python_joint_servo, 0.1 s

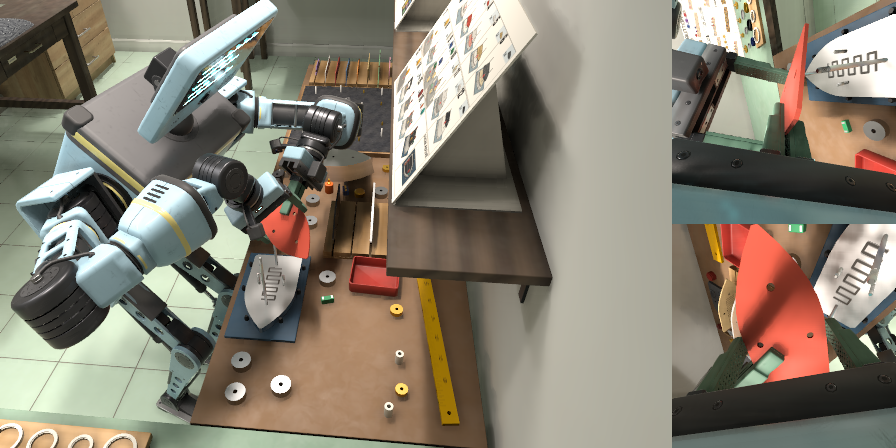R joints 149 48 -86 125 -73 64 120, 447 -80 191, 23 52 -82, -57 -61 -55, 89. L joints 116 30 -60 116 100 -59 70, 442 -49 198, -2 -84 -54, 23 52 -82, 2. Torso joints 254. Base. Camera 865 -768 862, -31 70 -65, 92 39 -1
right.servo_j([2.603, 0.840, -1.504, 2.178, -1.281, 1.120, 2.095])
right.gripper.move(0.089)
left.servo_j([2.026, 0.526, -1.043, 2.026, 1.739, -1.031, 1.226])
left.gripper.move(0.002)
torso.move(0.254)
base.move(0.000, 0.000, 0.000)

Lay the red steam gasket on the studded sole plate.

right.servo_j([2.603, 0.841, -1.503, 2.178, -1.279, 1.121, 2.092])
right.gripper.move(0.077)
left.gripper.move(0.024)
